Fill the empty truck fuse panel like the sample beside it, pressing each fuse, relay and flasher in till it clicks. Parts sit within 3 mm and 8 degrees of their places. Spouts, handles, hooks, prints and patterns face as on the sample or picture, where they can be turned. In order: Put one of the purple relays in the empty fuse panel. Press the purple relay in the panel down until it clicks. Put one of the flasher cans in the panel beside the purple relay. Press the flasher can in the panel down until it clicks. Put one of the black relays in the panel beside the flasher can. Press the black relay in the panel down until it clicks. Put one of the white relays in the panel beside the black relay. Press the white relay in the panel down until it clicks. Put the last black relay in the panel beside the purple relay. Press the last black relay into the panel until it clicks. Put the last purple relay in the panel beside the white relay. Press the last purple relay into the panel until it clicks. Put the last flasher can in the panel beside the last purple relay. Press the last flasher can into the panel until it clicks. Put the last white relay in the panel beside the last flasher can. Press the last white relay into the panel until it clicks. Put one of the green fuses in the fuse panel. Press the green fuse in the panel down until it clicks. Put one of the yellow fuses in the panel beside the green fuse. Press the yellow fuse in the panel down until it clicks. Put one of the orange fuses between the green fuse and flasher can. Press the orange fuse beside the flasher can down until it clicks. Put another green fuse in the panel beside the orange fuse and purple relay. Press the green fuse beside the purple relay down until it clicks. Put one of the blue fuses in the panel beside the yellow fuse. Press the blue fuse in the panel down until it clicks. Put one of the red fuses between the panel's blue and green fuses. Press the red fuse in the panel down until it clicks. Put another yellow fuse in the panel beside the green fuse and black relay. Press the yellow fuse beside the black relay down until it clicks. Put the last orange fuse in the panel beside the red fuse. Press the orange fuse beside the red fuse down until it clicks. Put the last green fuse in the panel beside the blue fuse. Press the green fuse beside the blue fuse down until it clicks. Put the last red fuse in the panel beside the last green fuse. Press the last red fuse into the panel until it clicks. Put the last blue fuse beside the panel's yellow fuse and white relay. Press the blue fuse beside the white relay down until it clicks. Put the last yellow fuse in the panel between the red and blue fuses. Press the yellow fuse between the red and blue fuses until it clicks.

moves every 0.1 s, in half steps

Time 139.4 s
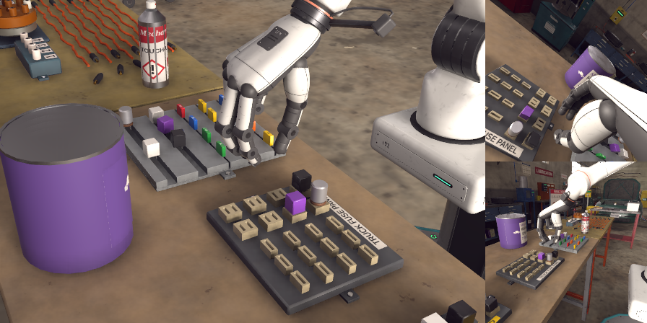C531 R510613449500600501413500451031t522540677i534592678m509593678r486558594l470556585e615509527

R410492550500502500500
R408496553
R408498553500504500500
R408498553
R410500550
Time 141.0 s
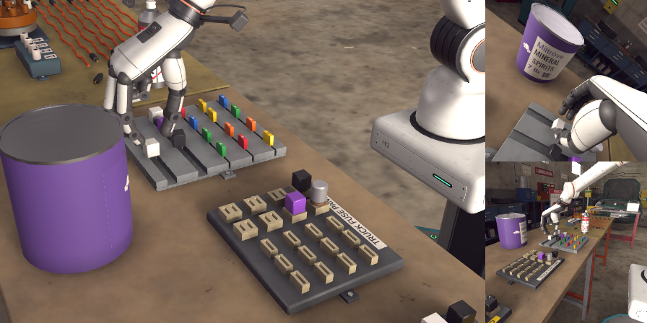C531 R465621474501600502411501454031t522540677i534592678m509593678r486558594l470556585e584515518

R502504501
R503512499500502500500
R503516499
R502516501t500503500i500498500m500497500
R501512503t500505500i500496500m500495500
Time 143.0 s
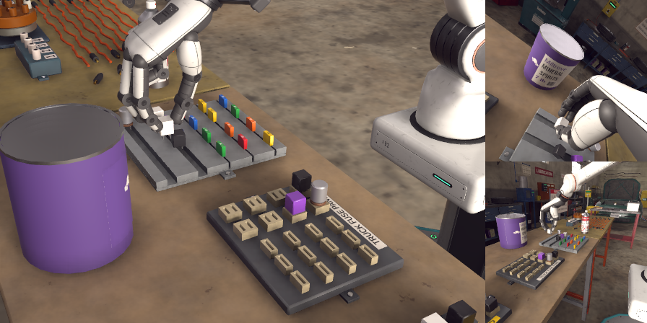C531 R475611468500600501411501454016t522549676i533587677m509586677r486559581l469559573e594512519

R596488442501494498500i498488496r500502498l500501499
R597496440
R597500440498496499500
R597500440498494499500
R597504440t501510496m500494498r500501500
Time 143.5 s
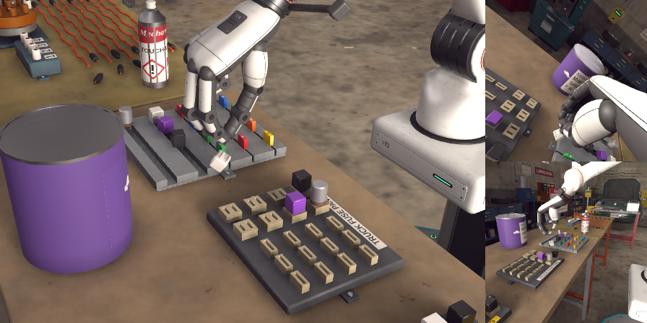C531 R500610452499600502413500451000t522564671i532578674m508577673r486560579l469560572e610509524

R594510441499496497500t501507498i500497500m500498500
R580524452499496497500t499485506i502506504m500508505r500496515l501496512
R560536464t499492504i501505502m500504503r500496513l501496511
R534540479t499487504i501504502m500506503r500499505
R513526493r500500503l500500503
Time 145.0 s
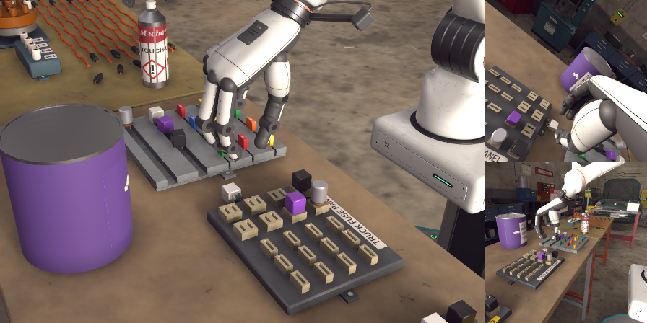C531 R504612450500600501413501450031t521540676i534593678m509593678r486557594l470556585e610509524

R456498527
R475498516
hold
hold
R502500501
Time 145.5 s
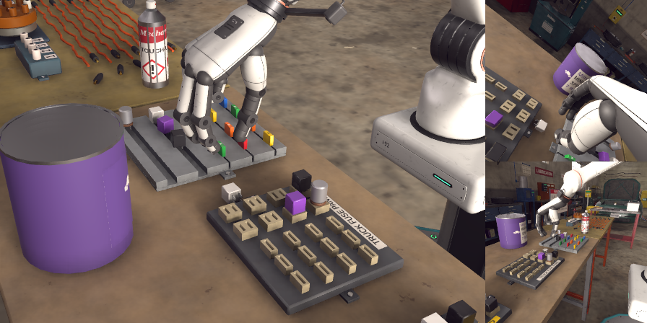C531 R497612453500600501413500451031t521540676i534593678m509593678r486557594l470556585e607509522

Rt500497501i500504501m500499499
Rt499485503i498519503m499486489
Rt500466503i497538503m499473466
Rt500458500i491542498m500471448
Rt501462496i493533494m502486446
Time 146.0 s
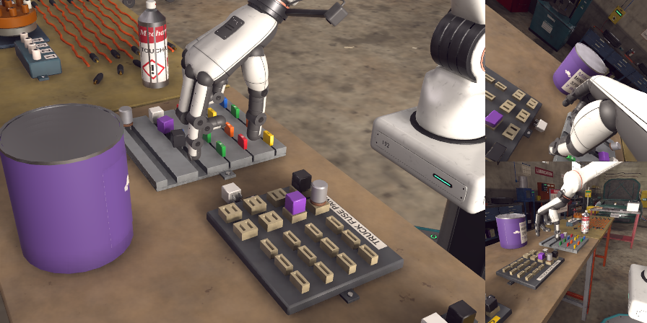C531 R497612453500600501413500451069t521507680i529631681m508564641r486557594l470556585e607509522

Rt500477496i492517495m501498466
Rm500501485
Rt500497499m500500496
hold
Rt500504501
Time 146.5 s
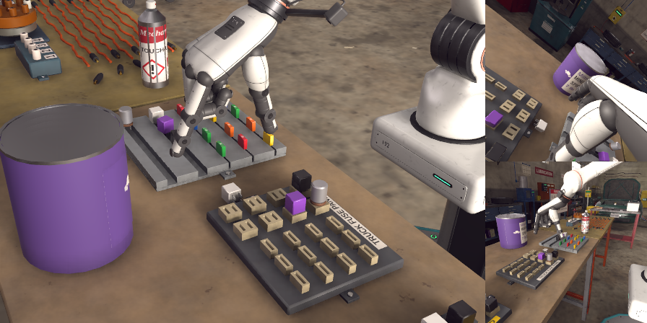C531 R497612453500600501413500451099t521484675i521648676m509561606r486557594l470556585e607509522

R501498503496500498500t500510502i500495502
R501498503493500496500t500515501i500489502
R500500504488500493500i500489502
R501502503481498490500i500492499
R502504501475498487500i500498497
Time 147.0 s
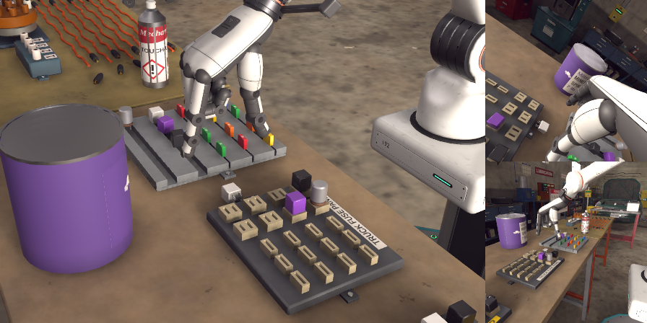C531 R498612453505600492413500450075t521501679i521633681m509561606r486557594l470556585e607509523

R502504496471500482500
R503508495469500481500t500501498i500495499
R505512491466498482500t500508500i500489501
R504520493466498482500t500512500i500486500
R502526496469498481500t500512500i500488500
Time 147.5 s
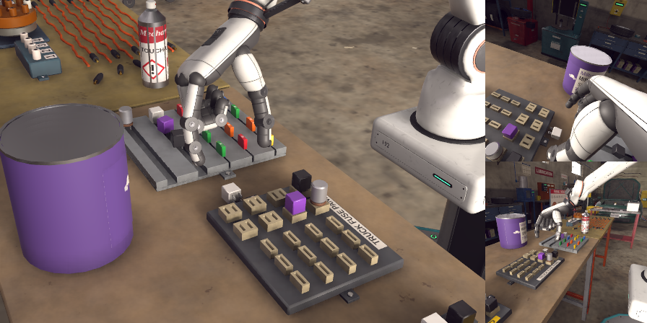C531 R499615450521591465414500449061t522508677i522620678m509561606r486557594l470556585e600510522

R500536500473500483500t500511500i500489500
R499542502479500489500t500510500i500488500
R501538503488500493500t500510500i500488500
R501532503t500510500i500488500
R502520501t500510500i500488500
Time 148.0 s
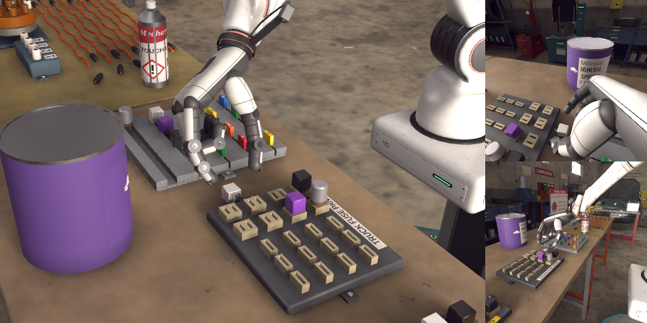C531 R500624449529582452414500449035t522525677i522601678m509561606r486557594l470556585e588513520

Rt500510500i500495500
Rt500511500i500496500
Rt500502499i500495499m500501499l500500499
Rt500499500i499499500m500501500
Rt500503500i499499500
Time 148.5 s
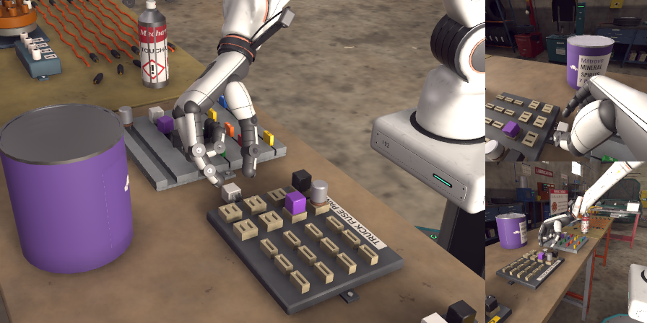C531 R500625449529582452414500449021t521535676i522593678m509562605r486557594l470556584e588513520

Rt501510498i501492498m500500499r500501498l500500499
Rt500502500i500499500m500500501r500501500l500500501
Rt500501500i500498500m500500501l500500501
Rt500508499i501492498m500500497r500500498l501500498
Rt499500500i499502500m499500500r500499500l501500500
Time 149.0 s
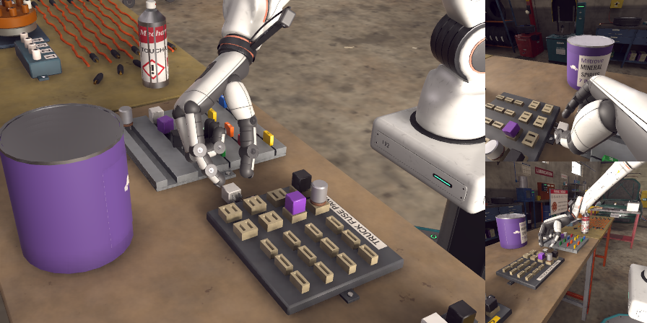C531 R500625449529583452414500449011t522542676i523588677m509562605r486558593l470556584e588513520

Rm500500501
hold
Rt500498501
hold
R502508501i500501500m499500500
R502524501
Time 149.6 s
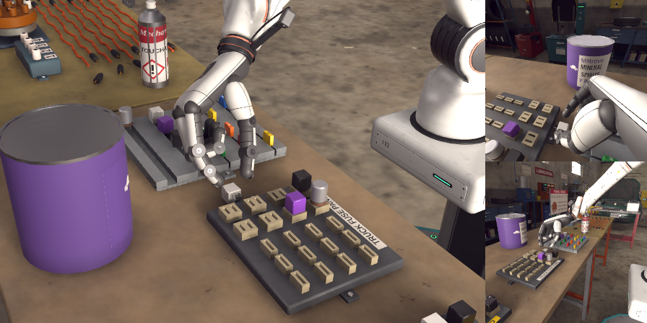C531 R500626449529583452414500449016t521540677i522592678m509562606r486557593l470555585e588513520

R502526501
Ri500501500
hold
Rm499500500
hold
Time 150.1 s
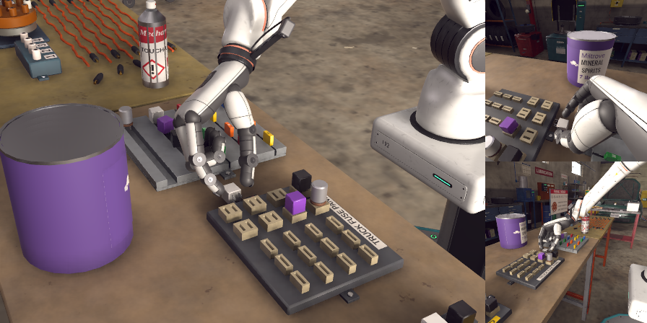C531 R500629449529582452414500449016t521540677i522592678m508562606r486557593l470555585e586514520

R500502500i500501501
R500504500i501501501
R502508501i501500500m499500500
R501508503
R501506503m499500500
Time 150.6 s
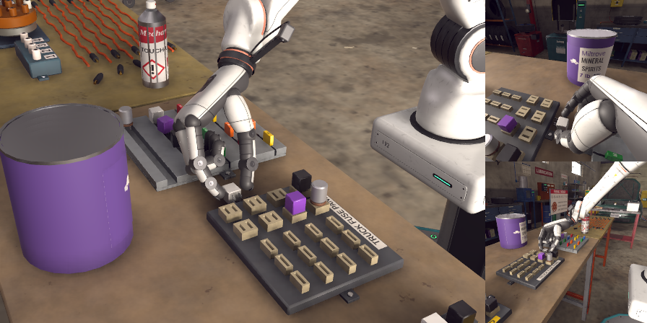C531 R500631449529583452414500449016t521540677i524592678m507562606r486557593l470555585e585514519

Ri501501500
hold
Ri501501500
Rt500501500i499502500m499499499
Rt500506500i499498500
hold
Rt500505500i500498500m499500500
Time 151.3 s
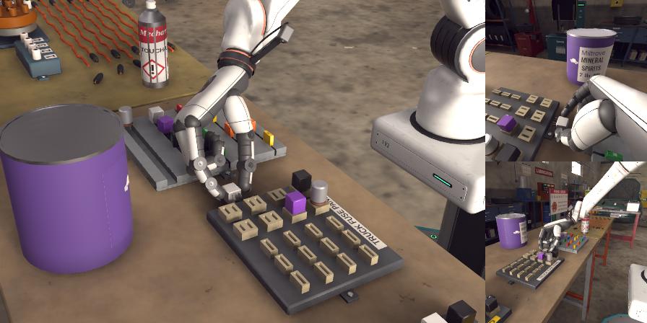C531 R500632449529583452414500449012t521543677i525592678m506562605r486557593l470555585e584514519

Rt500505500i501497500
Rt500505500
Rt500505500i501497500
Rt500501499i499500499
Rt500507497i499493497m501500498r500501498l500500498
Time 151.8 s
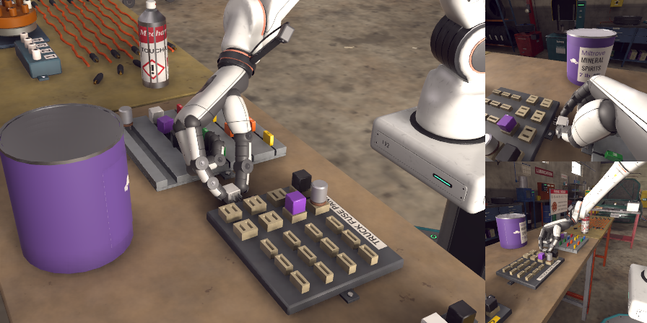C531 R500631449529583452414500449006t521549677i526590678m505562605r486557593l470555585e584514519

Rt501513496i500487496m502499495r500500496l500500496
Rt502516495i500484496m502500495r500500496l501500496
Ri500485496m501500495r500500496l501501496
Rm501500496r499500496l501501496
Rm501500496r499500496
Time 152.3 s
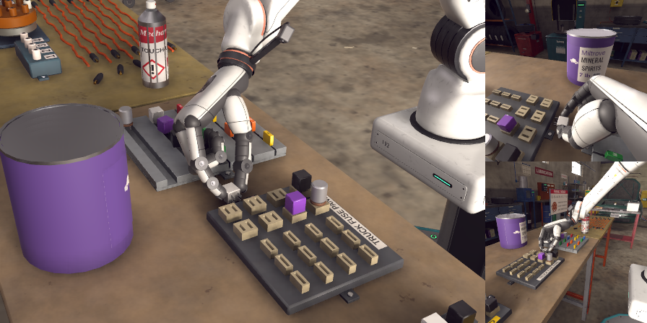C531 R500632449529583452414500449003t520550676i524589678m508561598r486557587l470556579e584514519

Rm501500496r500501496l500501497
Rm500500496r500501496l500501497
R502494501i500485495m501500496r500501496l500501497
R502486501m501501496r499501497l500501497
R502480501
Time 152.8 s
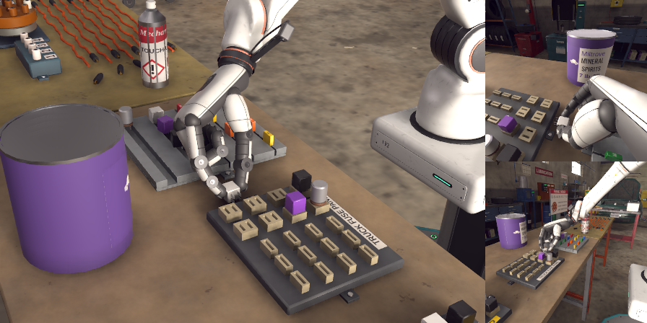C531 R500630449529582452414500449004t520550676i522588677m509562591r486558581l469558574e585514520

R502480501m500502498r500502499l500501499
R500480500
R500480500r500502499
R502480501
R502480501
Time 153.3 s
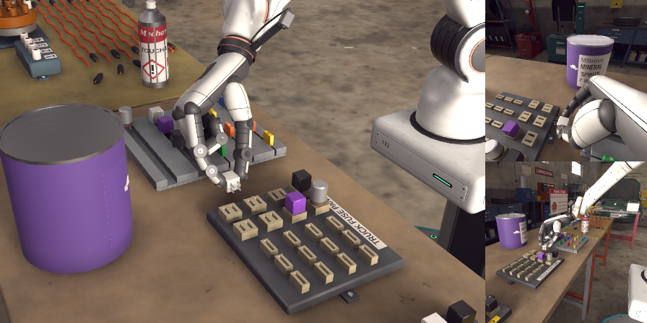C531 R500625449529583452414500449005t520550676i522588677m510564589r486560580l469559573e588513520

R502480501
R502480501t501515495r499501499
R502484501
hold
hold
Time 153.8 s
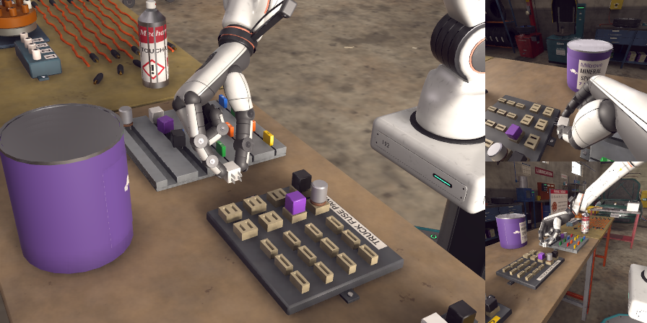C531 R500622449529583452414500449005t519550676i522588677m510564589r485561579l469559573e590512521

hold
hold
R502492501501500503500
R502488501504500505500
R503488499512500507500
R504490497519502510500
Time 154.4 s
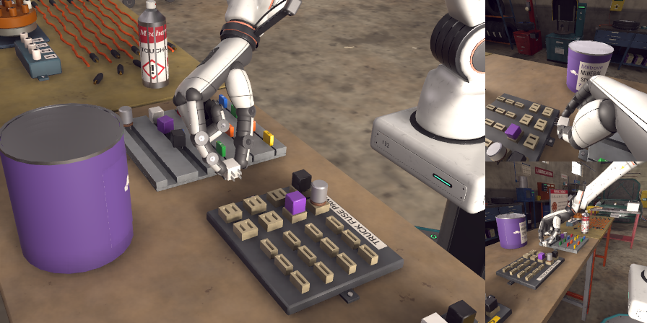C531 R500620449526586457414500449005t519550676i522588677m510564589r485561579l469559573e593512521

R505492496524502515500
R505492496528502519500
R505494496530502520500
R505494496529502518500
R505494496527500517500
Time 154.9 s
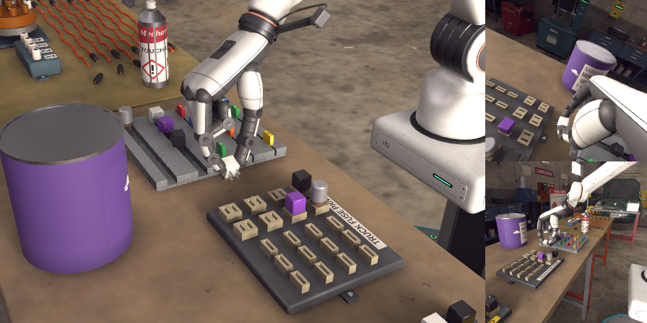C531 R500620449510598481413499450005t519550676i522588677m510564589r485561579l469559572e602510521

R504494497526500516500
R504496497524502515500
R504498497522502514500
R502498496522502514500t501515495
R503498499522502514500
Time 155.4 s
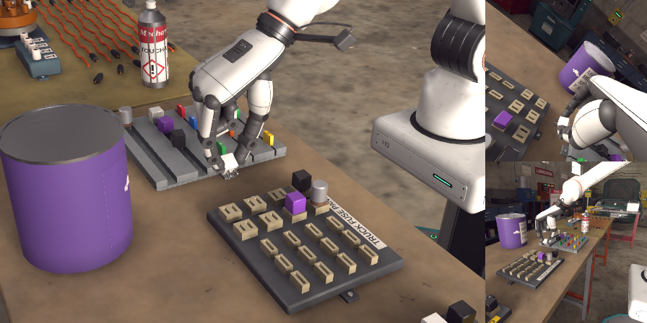C531 R500619449496600502413498451005t519550676i522588677m510564589r485561579l469559572e605510521

R503498499524500515500
R501500498524500515500
R501502498526502516500
R500502500529502518500
R501502498533502519500
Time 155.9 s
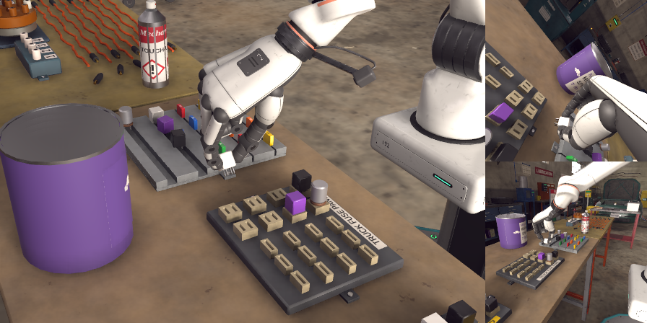C531 R499619450482595525413497451005t518550676i522588677m510564589r485561579l469559572e605510518

R499502497533502519500
R499506497531502519500
R501508498531502519500
R504510497533502519500
R504510497533502519500
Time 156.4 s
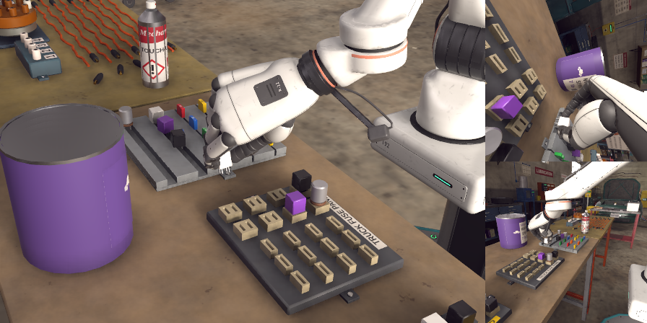C531 R498620450467579551413495452005t518550676i522588677m510564589r485561579l469559572e600512508

R504512497531502519500
R503514499531502519500
R501514498531502519500
R501516498530502516500
R503518499527502514500
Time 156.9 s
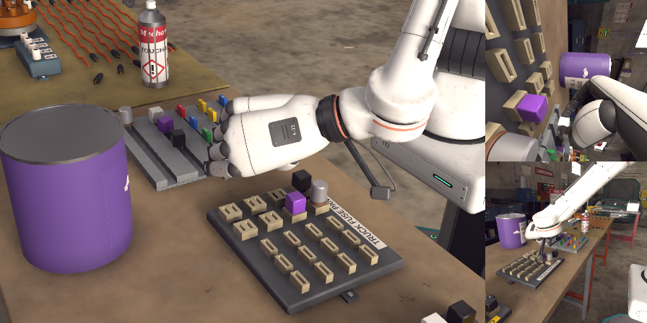C531 R498623450457556571413494451005t518550676i522588677m510564589r485561579l469559573e595517494

R502518501521500511500
R502520501
R501522503504500502500
R500514504
hold
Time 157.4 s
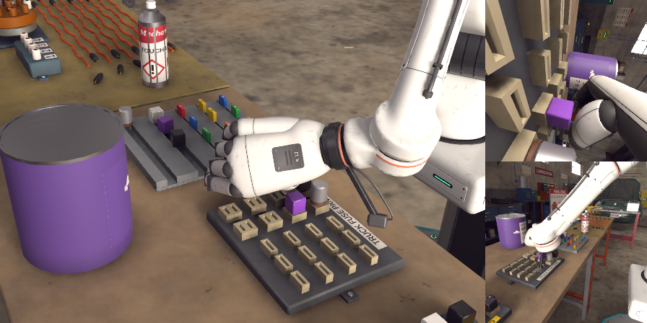C531 R498627450454549575413494451005t518550676i522588677m510564589r485561579l469559573e592522487

hold
hold
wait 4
R500508504501500503500
R500516504
R501512503502500501500
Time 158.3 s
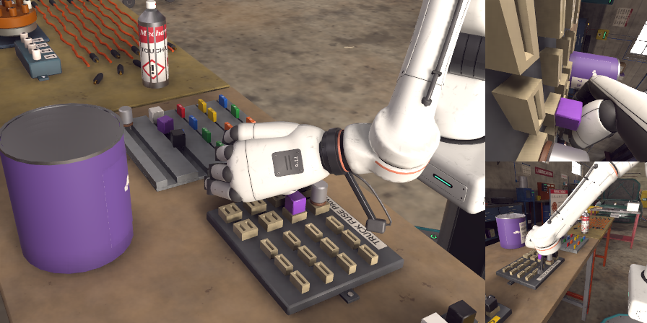C531 R498629450454548575413493451005t518550676i522588677m510564589r485561579l469559573e591522486

hold
hold
R501502503
R501504503
R501504503
hold
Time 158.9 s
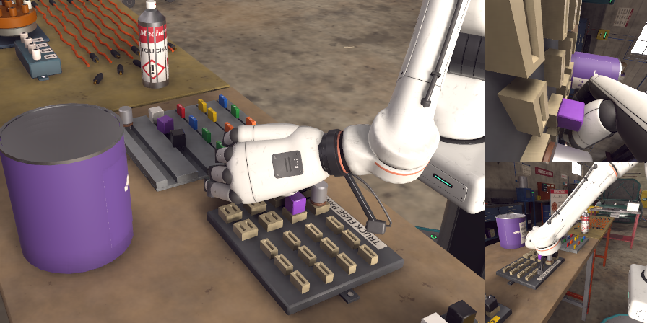C531 R498630450454548575413494451005t518550676i522588677m510564589r485561579l469559573e591523485

hold
hold
R501504503
R501506503
hold
hold
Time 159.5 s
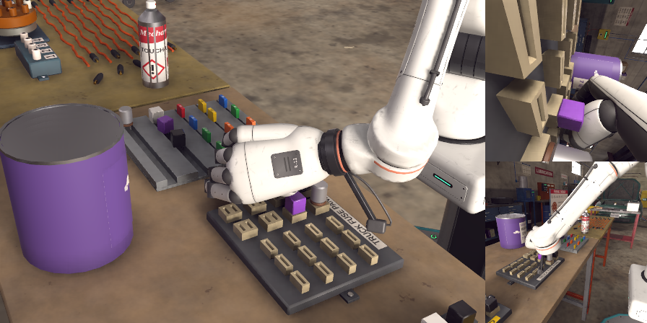C531 R498630450455550574413494451005t517550676i522588677m510564589r485561579l469559573e591522486

hold
Rt501507498i501492498
R500502504t499500500i500499500
Rt500499500i500501500
Rt501499500i500502500
R501502503t501499500i500502500
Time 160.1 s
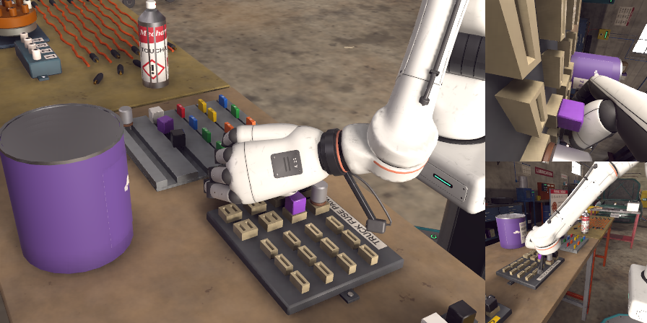C531 R498630450455550574413494451008t517548676i522590678m509564589r485561579l469559573e591522486

R501500503t501498500i500502500
R501494503t502491500i500505500m500498504r500500504l501498503
R501484503t504489500m500496506r500498505l501497505
R501470503t504489500i499502500m500498511r500497510l501498508
R501458503t502496500i499499500m499500509l500499505
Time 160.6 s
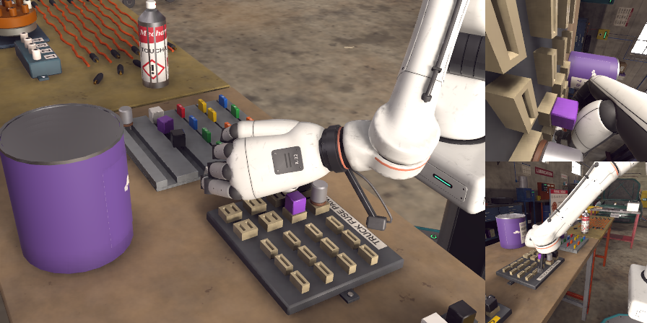C531 R498628450454548575413494451018t520538676i522595678m510560595r486559584l469557577e592522487

R500454504493500496500t501501500m499501507r500501505
R499456506483500489500i500499500r500500503l501500502
R497462510476500485500t500502501m500501503r500500503l501500502
R497470510473500483500l501500502
R496476512471498482500m500501502r500499502l501500502
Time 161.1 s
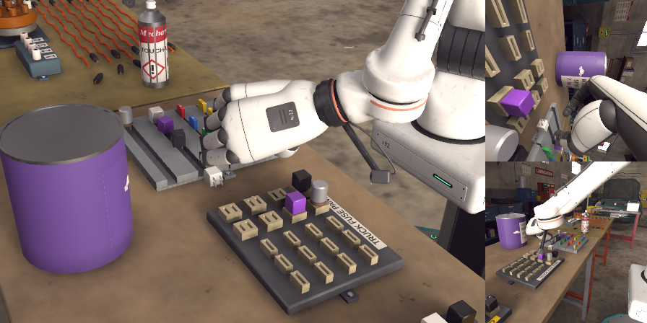C531 R498618451460563566413495452019t521538677i522595678m509561604r486558593l469556583e597515499

R494478511469498481500
R493480512469498481500l500499501
R494482511469498481500
R495486513469500481500
R495488513469500481500
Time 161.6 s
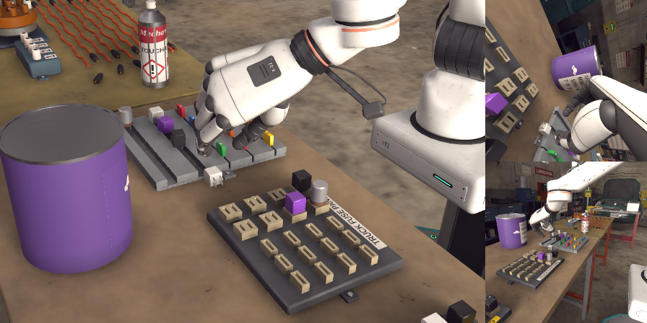C531 R497615452472585545412497452019t521538677i522595678m509562605r486557594l469555584e602511513

R493490512469498481500
R493490514469498481500
R493492514471498482500
R493492514469500481500
R493494512471500482500
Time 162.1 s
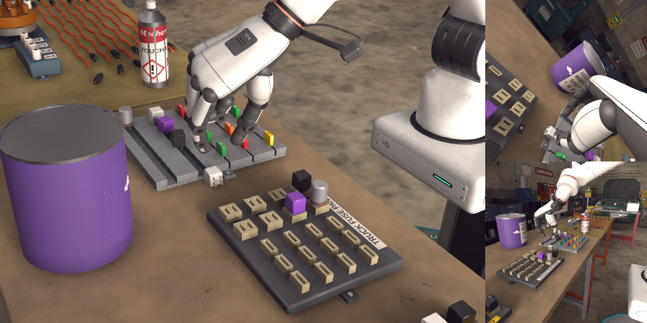C531 R496614454488597519413499451019t521538677i522595678m509562605r486557594l469555584e606510520

R493496512473500483500
R496498512478500486500
R497498510483500489500
R498498504489500494500
hold
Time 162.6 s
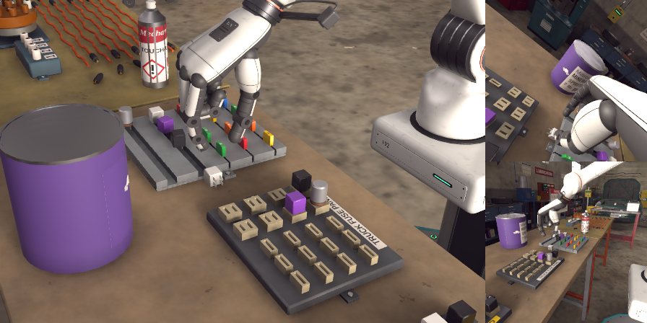C531 R495613455499600501413500451019t521538677i522595678m509562605r486557594l469555584e606510522

hold
hold
hold
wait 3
R502500501495500497500t500502500
R501500503489500494500t500506499i500496499m500500499r500500498l501501499
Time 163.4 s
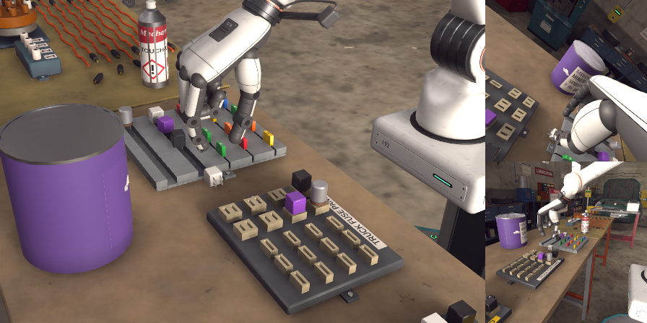C531 R495613455500600500413500451019t521539677i522595678m509562605r486557594l469555584e606510522

R498500508485500490500t500501500i500499500m500500501r500500499l501500500
R496500512480498487500t500503499i500498500m500500501
R492500519473500486500t500506498i500494499m500500497r500501497l500500498
R492502523470500484500t500499500i499500500m500501500r500500501l500500501
R491506525468500483500t500496501i500501501m500500501
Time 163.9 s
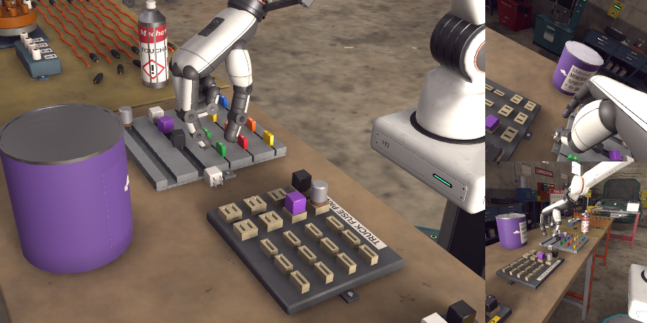C531 R494614457512597480413500451010t522545675i522591677m509562603r486557592l470555583e603510522

R489510526466500482500r500500502
R488520523467500481500
R491528518468500483500
R494536511475500487500
R499540506482500491500
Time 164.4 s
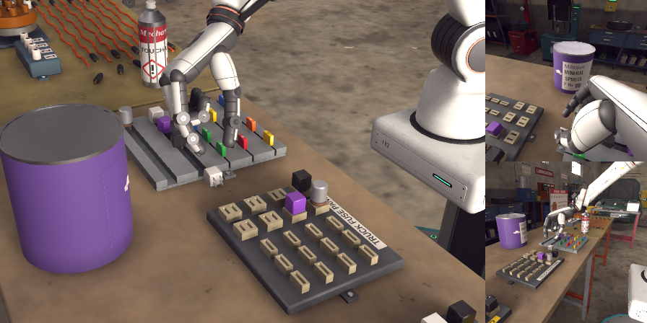C531 R492619461526585454413500451016t521540677i522593679m509561605r486557594l470555585e590513523

R501536503
R501528503498502499500
R502514501
hold
hold
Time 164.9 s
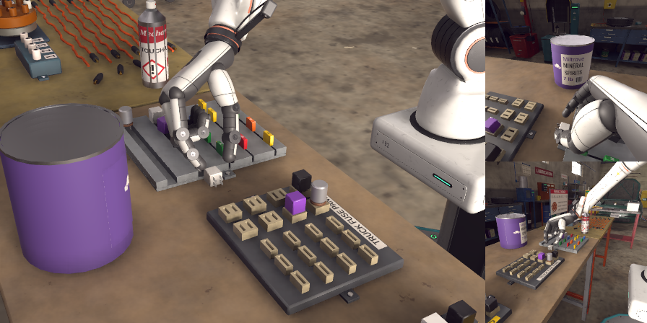C531 R492625461528582450413500451016t521540677i522593679m509561605r486557594l470555585e585514523

R502498501
R502502501
R501514503
R501526503
R501520503
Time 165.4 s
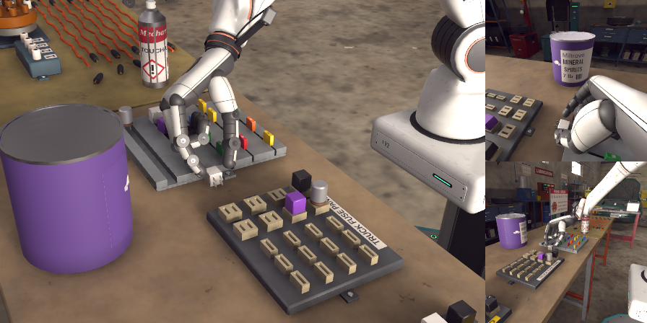C531 R493629461528582451413500451016t521540677i522593679m509561605r486557594l470555585e583515523

hold
R502498501
hold
hold
R500502500
R500506500
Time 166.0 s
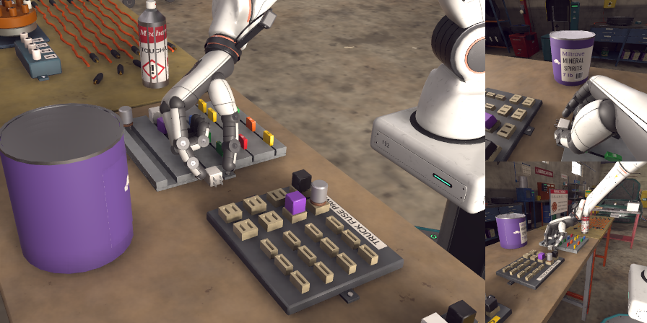C531 R492630461527582451413500451016t521540677i522593679m509561605r486557594l470555585e582515523

R502508501
R502508501
hold
hold
hold
Rt500506500i500494500
